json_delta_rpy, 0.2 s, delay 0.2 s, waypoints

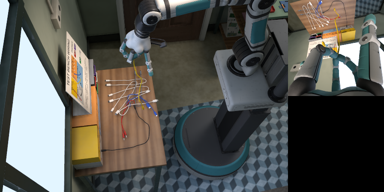R 606 59 1417, 29 3 -96, 86 44 27, 0, tips 0 -6 134, 100 -32 140, 6 7 134, -6 7 134, -100 -32 140. Base. Camera 628 781 2360, -5 -49 -87, -99 11 0

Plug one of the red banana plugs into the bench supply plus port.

{"arm": {"position": {"x": 74.2, "y": -10.2, "z": -72.2}, "rotation": {"roll": 2.4, "pitch": 0.4, "yaw": -9.3}, "thumb": {"thumb_x": 0.0, "thumb_y": 14.4, "thumb_z": -13.0}, "index": {"index_x": 0.5, "index_y": -0.6, "index_z": -0.3}, "middle": {"middle_x": -8.9, "middle_y": -11.7, "middle_z": -12.3}, "ring": {"ring_x": 9.4, "ring_y": -12.1, "ring_z": -12.7}, "little": {"little_x": -0.1, "little_y": -0.2, "little_z": 0.2}}, "base": {"forward": 0.1, "left": 0.0, "turn_left": 0.0}}
